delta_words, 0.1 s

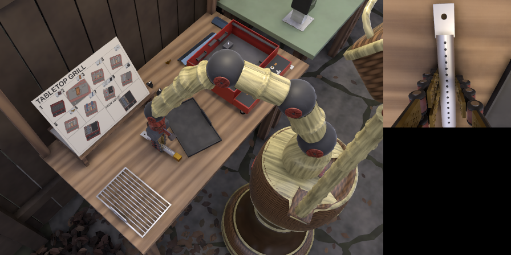R -142 1393 712, 0 100 0, 60 0 80, 24. Base. Camera 2218, 0 87 50, 100 0 0

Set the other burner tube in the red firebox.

R left 1 up 14 away 1 tipaway 0 close 24
